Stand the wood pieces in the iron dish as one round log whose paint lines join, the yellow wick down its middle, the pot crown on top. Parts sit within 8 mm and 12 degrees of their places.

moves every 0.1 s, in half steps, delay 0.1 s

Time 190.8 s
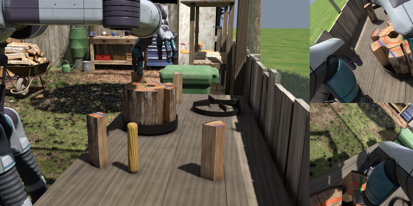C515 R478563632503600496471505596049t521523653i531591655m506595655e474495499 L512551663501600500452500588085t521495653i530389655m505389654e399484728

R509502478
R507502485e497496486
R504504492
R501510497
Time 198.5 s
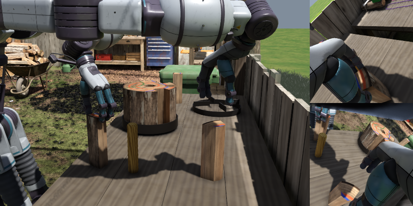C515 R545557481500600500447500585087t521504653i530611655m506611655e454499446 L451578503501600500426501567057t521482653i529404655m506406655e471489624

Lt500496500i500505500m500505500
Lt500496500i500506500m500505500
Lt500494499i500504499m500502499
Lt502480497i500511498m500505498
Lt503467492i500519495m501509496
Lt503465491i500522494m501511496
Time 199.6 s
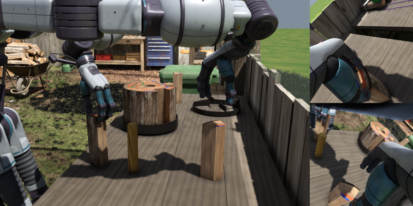C515 R545557481500600500447500585087t521504653i530611655m506611655e454499446 L451578503501600500426501567047t521477653i530409654m506411654e471489624

L501472502e500474504
L507446508500498500500e497454514
L514422516500496500500e493442526
L530406534500490500500e487434545
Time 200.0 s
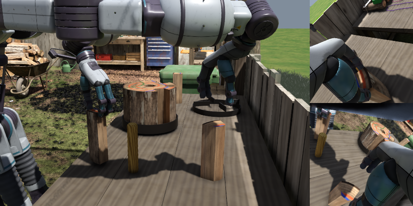C515 R545557481500600500447500585087t521504653i530611655m506611655e454500446 L452573504501600499426501567047t521477653i530409654m506411654e471484626

L544402550500482500500e482430562
L558406564500472500500e479436570
L568414573501466502500e475444571
L572426580501462502500e473452572
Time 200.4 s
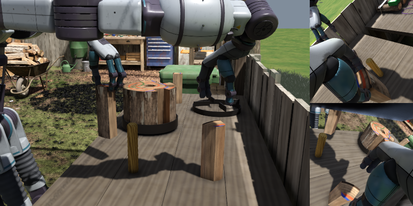C515 R545557481500600500447500585087t521504653i530611655m506611655e454499446 L461552513501600499417502556047t521477653i530409654m506411654e467470638

L576432583500458500500e471458566
L579440586502456499500e472464562
L581446587502458499500e471468560
L582450589502458499500e472474555
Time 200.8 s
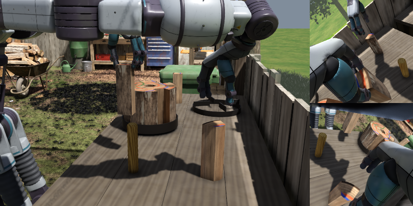C515 R545557481500600500447500585087t521504653i530611655m506611655e454499446 L475539529501600498406501533047t521477653i530409654m506411654e461462653

L585452590500458500500e472478551
L585452590500458500500e474478544
L582454589502458499500e477482536
L577458582502460499500e481484529
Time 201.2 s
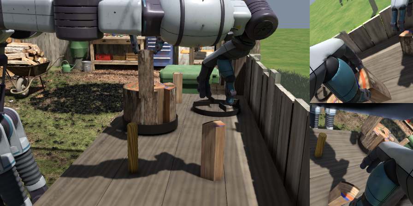C515 R545557481500600500447500585087t521504653i530611655m506611655e454500446 L494527550500600498400500499047t521477653i530409654m506411654e455457666

L571468576502464499500e482488521
L558496564502470499500e492500514
L546522549502472499500e502512506
L531560531502474499500t504464490e515528490
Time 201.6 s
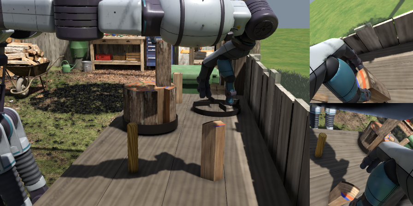C515 R545556481500600500447500585087t521504653i530611655m506611655e454499446 L509521567501600498404500472047t521477653i530409654m506411654e451455672

L521586516502474499500e523536481
L508608505502474499500e529548474
L503618501500478500500e530558472
L499606498500486500500e524554478
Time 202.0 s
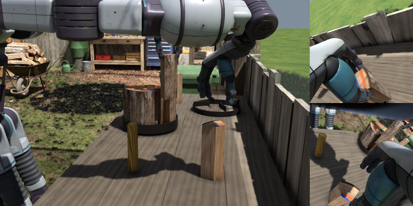C515 R545557481500600500447500585087t521504653i530611655m506611655e454500446 L514539572500600499411500454047t522477653i530409654m506411654e456464669

L500586500e515544484
L498560501500496500500e509532490
L498536501499498498500e506520493
L498516501
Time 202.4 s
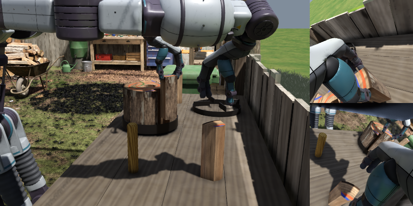C515 R545557481500600500447500585087t521504653i530611655m506611655e454499446 L514558572500600499415499447047t522477653i530409654m506411654e460473665

hold
hold
hold
hold
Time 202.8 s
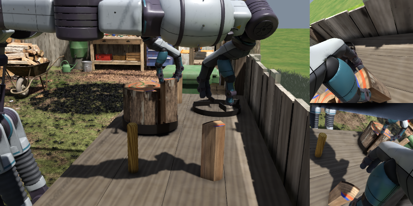C515 R545557481500600500447500585087t521504653i530611655m506611655e454499446 L514560572501600499415500447047t522477653i530409654m506411654e460475665

hold
L501498497503502501500
L501498497504502505500
L497500499506500504500
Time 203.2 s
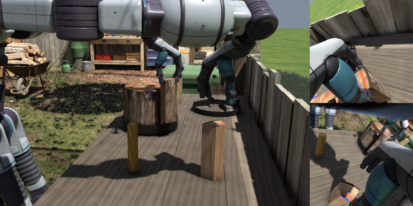C515 R545557481500600500447500585087t521504653i530611655m506611655e454499446 L514560572501600499415500448047t522477653i530409654m506411654e460475665

L493502505
L493502505503500501500
L494502507
L494500507
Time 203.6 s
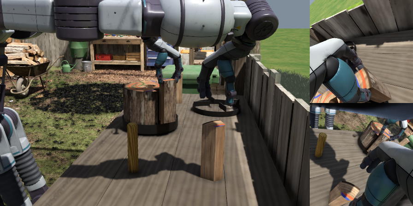C515 R545557481500600500447500585087t521504653i530611655m506611655e454500446 L513561572498600502415500448047t522477653i530409654m506411654e461475664

L495502508
L492502512
L489502517
L485502523
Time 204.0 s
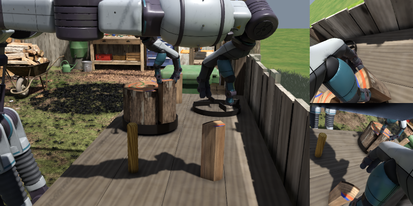C515 R545557481500600500447500585087t521504653i530611655m506611655e454500446 L512562574498600502415500448047t522477653i530409654m506411654e460475665

L482502526
L482502526e488496524
L484502521e490494519
L490502514
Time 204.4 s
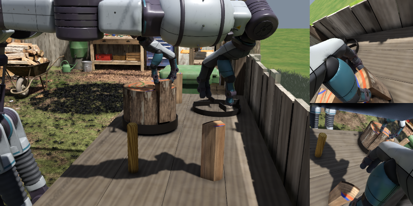C515 R545557481500600500447500585087t521504653i530611655m506611655e454500446 L509563579498600502415500448047t522477653i530409654m506411654e458475671

L496504508
L499508503
L498516501
L497520503497500499500
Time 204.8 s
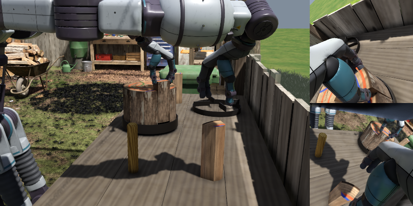C515 R545557481500600500447500585087t521504653i530611655m506611655e454499446 L507564582498600502415500448047t522477653i530409654m506411654e457475673

L496520506494500496500
L496514506
L497508503497500499500
L500504500
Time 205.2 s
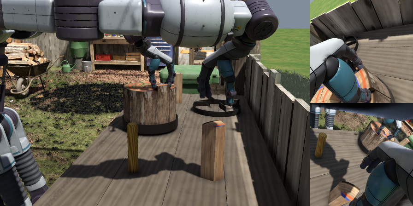C515 R545557481500600500447500585087t521504653i530611655m506611655e454500446 L507569582500600500415500448047t522477653i530409654m506411654e456479674

hold
hold
hold
Lt500494499i500498500m500493500
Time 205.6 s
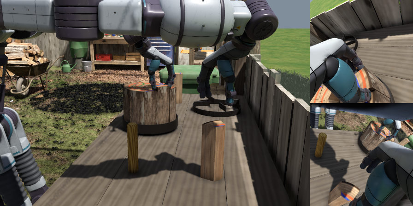C515 R545557481500600500447500585087t521504653i530611655m506611655e454500446 L507570582500600499415500448047t522477653i530409654m506411654e456480675

Lt497512499i500487500m500488500
Lt497514499i500487499m500489499
Lt497514500i500487499m500493500
L500502500t499502500i500499500m500501500
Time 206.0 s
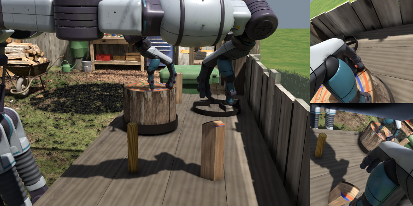C515 R545557481500600500447500585087t521504653i530611655m506611655e454499446 L507569582500600499415500448069t519488652i530397654m506400654e456479675

L500502500t500493501i500505501m500504501
Lt501491501
Lt501493500i500504500m500503500
hold
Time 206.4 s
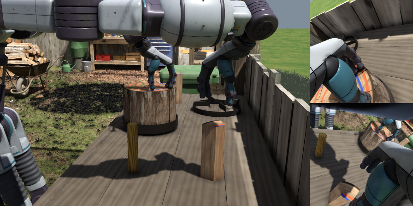C515 R545557481500600500447500585087t521504653i530611655m506611655e454500446 L507570582500600499415500448061t519483653i530399655m506403655e456480675

Lt500498500
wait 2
R501512502500502500500t500504500i500498500m500498500 L500486500t502503500m499497500e498486501
R501528502500506500500t500507500i500495500m500495500 L499470503t502507500i500496500m499493500e493476505
R503548501500508500500i500495500 L503458520t501510500i500493500m500490500e482474521
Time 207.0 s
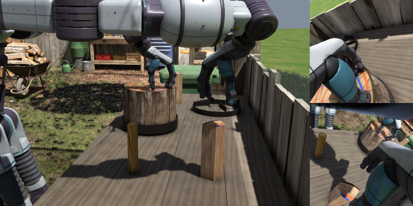C515 R545557481500600500447500585087t521504653i530611655m506611655e454500446 L507569582500600499415500448057t520480653i530401654m506404654e456479675

R503562501500508500500t500505500i500495500m500495500 L508454544500502500500t500511500i500490500m500489500e471474543
R501570502500508500500t500505500i500495500m500495500 L514464578500506500500t500510500i500491500m500491500e452482571
R501564502t500505500i500495500m500495500 L520476606500510500500m500494500e434492593
R503542503499502498500t500504500i500495500m500495500 L524480623499516498500e418496605
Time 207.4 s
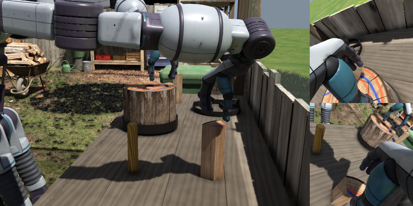C515 R545571481499600500453500588072t522512653i530604654m506604655e454506446 L508560591500600500413500450082t521493653i530391655m506391654e450474684

R499532503t500504500i500495500m500495500 L522490628500520500500e411504604
R498518501t500504500i500495500m500495499 L522494628500522500500e407512599
Rt500504500i500495500m500494499 L525490625499522498500e401512590
R499502498t500504500i500495500m500495500 L523498626500524500500e403516579
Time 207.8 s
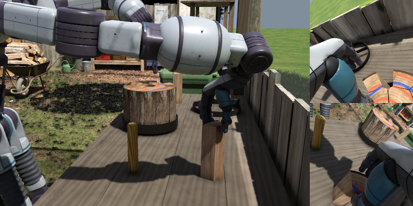C515 R545578481500600500453500589060t522518653i530598655m506598655e454509447 L513557619500600500407500463088t521496653i530388655m506388654e431474706

Rt500504500i500495500m500496500 L524500628500524500500e408518568
Rt500504500i500495500m500499500 L524502628499522498500e413520560
R500500500t500504500i500495500m500501500 L524500628499522498500e419522551
Rt500499500i500499500m499500500 L526496627499524498500e425518541
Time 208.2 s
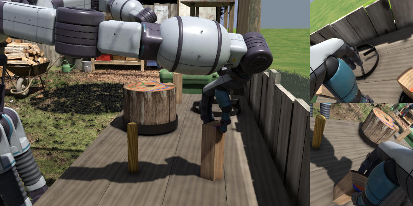C515 R545579481500600500453500588050t522522653i530592655m506594654e454509447 L518557646500600500402500480088t521496653i530388655m506388654e411478721

Rt500512498i500493498m500495499 L523498626499524498500e435516533
Rt502525495i500484497m500491498 L523500626500522500500e444516527
Rt503535491i500478495m501488497 L521506626500522500500e458518520
L528496626501520497500e467512514
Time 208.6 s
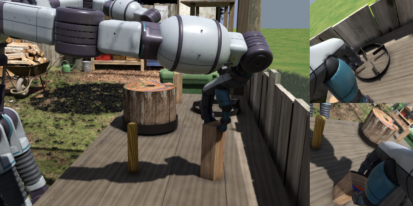C515 R545578481500600500453500589047t521523653i530590654m506593654e454509447 L523556670501600500400501495088t521496653i530388655m506388654e398481728

Rt503535491i499477494m500487497 L525498625502516499500e476508509
L522502616502510499500e487508505
L521500601501506497500
L515502574
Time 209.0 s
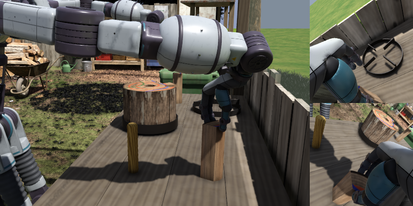C515 R545578481500600500453500589046t522525653i530589654m506592654e454509447 L528556701501600500400501509088t521496653i530388655m506388654e392484730

L510498545500500500500
L504498518
L503500503
hold
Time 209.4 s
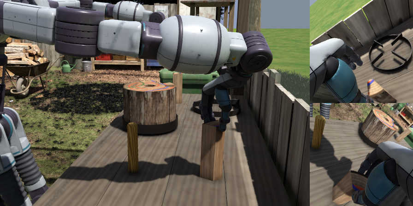C515 R545578481500600500453500588046t522525653i530589654m505592654e454509447 L530557712501600500401501510088t521496653i530388655m506388654e393485730

hold
R502490499
R501474502
R500444504
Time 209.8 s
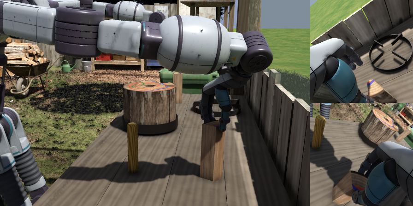C515 R545578481500600500453500589046t522525653i530589654m505592654e454509447 L530557712501600500401501510088t521496653i530388655m506388654e393485730

R497418510500502500500e495460487
R493394522500504500500e494452485
R489382534500508500500e493450481
R487382552500512500500e489452483
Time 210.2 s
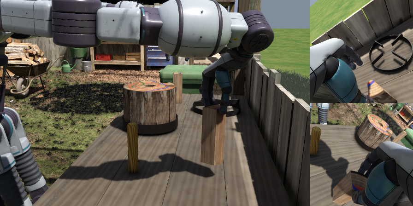C515 R545562483500600499455501589046t522525653i530589654m505592654e453502444 L531557712501600500401501510088t521496653i530388655m506388654e393485730

R484392566501514502500e491456486
R481404582503518501500e491462488
R478418596502522499500e491468488
R474428608500524500500e493472494
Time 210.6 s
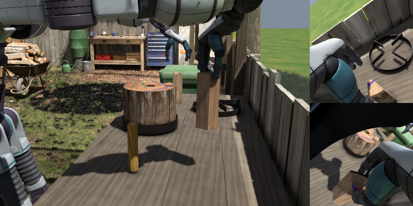C515 R541538497500600499465501594046t522525653i530589654m505592654e451492440 L530557712501600500401501510088t521496653i530388655m506388654e393485730

R472442615500526500500e497476499
R471458622503526501500e501480504
R471468624504526500500e505482509
R470478626502526499500e510484515
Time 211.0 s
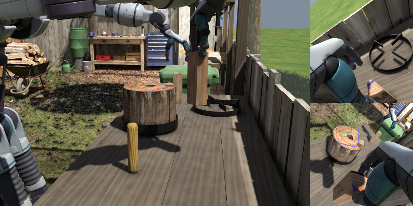C515 R535526521500600498483502599046t522525653i530589654m505592654e450486440 L530557712501600500401501510088t521496653i530388655m506388654e393485730

R470482626502526499500e514482520
R469488629502526499500e517480528
R471490628502526499500e520478535
R472488630501526497500e522472541
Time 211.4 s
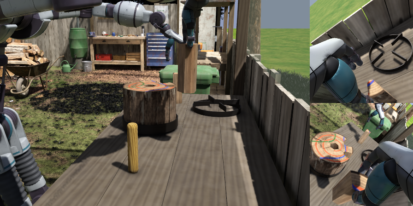C515 R529522548500600498502502600046t522525653i530589654m505592654e453482445 L530557712501600500401501510088t521496653i530388655m506388654e393485730

R470492631502526499500e524468549
R469494629502526499500e527466556
R471490628501526497500e526460563
R471490628501526497500e525456574
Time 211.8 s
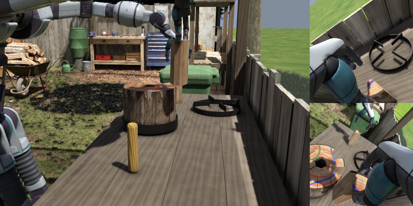C515 R522520576499600498522502598046t522525653i530589654m505592654e459474456 L531557712501600500401501510088t521496653i530388655m506388654e393485730

R470490631501526497500e524452583
R470490631501526497500e523450590
R471494628501526497500e521452597
R473492623501524497500e515452599
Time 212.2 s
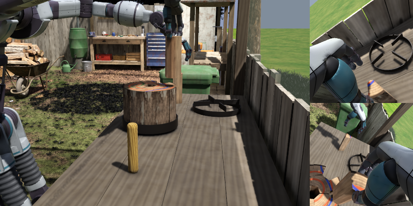C515 R515519603500600497541502591046t522525653i530589654m505592654e464464474 L531557712501600500401501510088t521496653i530388655m506388654e393485730

R474494614501522497500e508458597
R478516591501518497500e507476583
R486540565501516497500e508494561
R495576534502514499500e512516538
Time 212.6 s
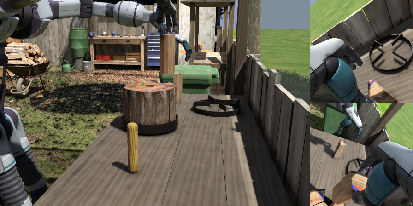C515 R510519627500600497555502584046t522525653i530589654m505592654e467456494 L531556712501600500401501510088t521496653i530388655m506388654e393485730

R500598513502514499500e512530521
R503616501502512499500e514542514
R502620499499508498500e516550513
R499610498499506498500e515552512
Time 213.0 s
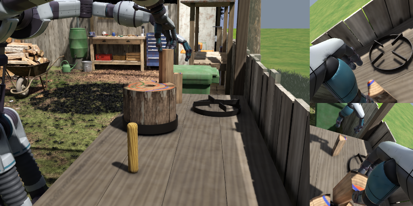C515 R509539631500600498563501578046t522525653i530589654m505592654e469461501 L531557712501600500401501510088t521496653i530388655m506388654e393485730

R498588501e510544509
R498558501e505530507
R500536500e504520505
R500516500e503510503
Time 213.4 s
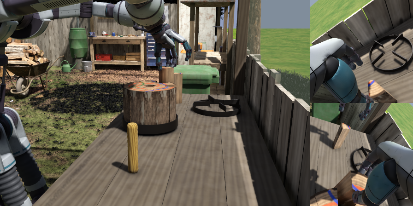C515 R509559631500600498565501576046t522525653i530589654m505592654e472471503 L531556712501600500401501510088t521496653i530388655m506388654e393485730

Re502502499
R500496500
R499498498
hold
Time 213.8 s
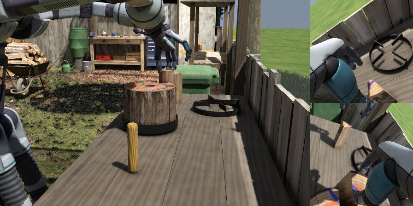C515 R509561631500600498565501576046t522525653i530589654m505592654e472472503 L531557712501600500401501510088t521496653i530388655m506388654e393485730

hold
R502500499499500503500
R501504497
R498504494497500503500
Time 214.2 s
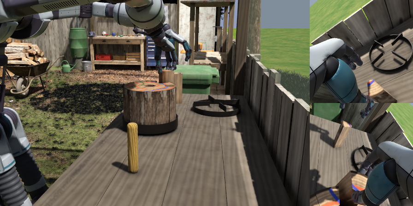C515 R509561631500600498565502576046t522525653i530589654m505592654e472473503 L530557712501600500401501510088t521496653i530388655m506388654e393485730

R493502492497500503500
R489502487
R485502482
R485502482
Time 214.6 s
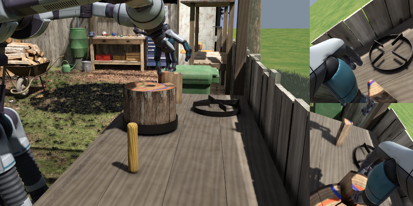C515 R508562629498600496565504576046t522525653i530589654m505592654e472473502 L531557712501600500401501510088t521496653i530388655m506388654e393485730

R489502487
R495504491498500501500
R496506495e497496499
R497512497e498500501
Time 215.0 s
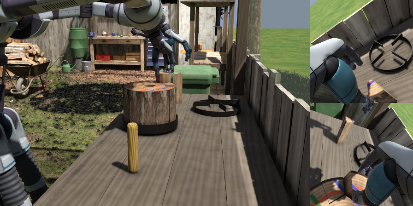C515 R505563626498600496565504576046t522525653i530589654m505592654e472473499 L530557712501600500401501510088t521496653i530388655m506388654e393485730

R497518497e502508499
R494524496502500499500e504516494
R495522493505500496500t502535490e502516489
R498514494e498510490
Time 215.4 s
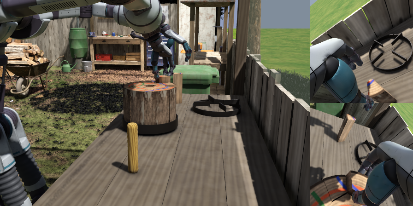C515 R505568626498600497565504576046t522525653i530589654m505592654e472475499 L530557712501600500401501510088t521496653i530388655m506388654e393485730

R497510499e499506498
Re501502502
hold
hold
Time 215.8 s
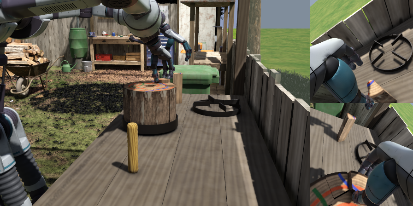C515 R504570625500600498565502576046t521525653i530589654m505592654e472477498 L530557712501600500401501510088t521496653i530388655m506388654e393485730

hold
Rt497505499i500503500m500507500
Rt495488499i500512500m500512500
Rt495484499i500512500m500512500
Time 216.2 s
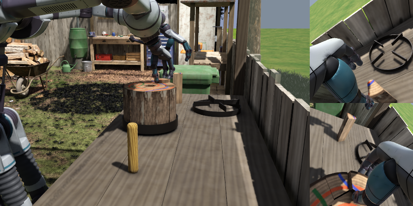C515 R504570625500600498565502576047t521525653i530590654m505593654e472477498 L531557712501600500401501510088t521496653i530388655m506388654e393485730

Ri500510499m500508499
R500504500t499500500i500499500m500499500
Rt501508500i500495500m500495500
Rt501509501
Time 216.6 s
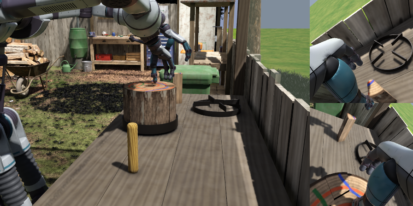C515 R504570625500600498565502576072t516511652i530602654m505605654e472477498 L530557712501600500401501510088t521496653i530388655m506388654e393485730

R500498500502500499500i500497500
hold
Rt500501500
hold
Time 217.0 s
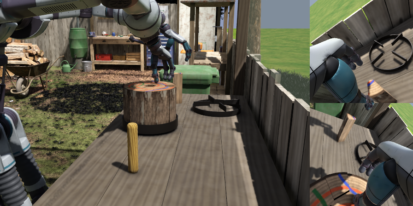C515 R504570625500600499565501576058t517520653i530597654m505600654e472477498 L530557712501600500401501510088t521496653i530388655m506388654e393485730

hold
R500486500t504494500i500505500m500501500 L500512500t500496500i500504500m500504500
R499470496t504492500i500507500m500504500 L499528498t500494500i500505500m500505500
R495458476500496500500e490468474 L499548498i500506500m500505500
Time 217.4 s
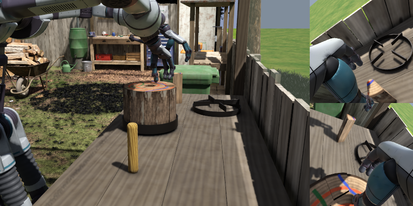C515 R504568625500600499565501576062t519517653i530599654m505600654e472477497 L530559712501600500401501510084t521494653i530390655m506390654e393485730

R493458452500492500500e486464450 L499562498t500495500i500505500m500505500
R487468419500484500500e480472418 L499566498t500496500i500505500m500505500
R483482396501476502500e474486395 L499564498t500496500i500505500m500505500e511510496
R483490396501468502500e469494394 L501548497t500496500i500505500m500505500
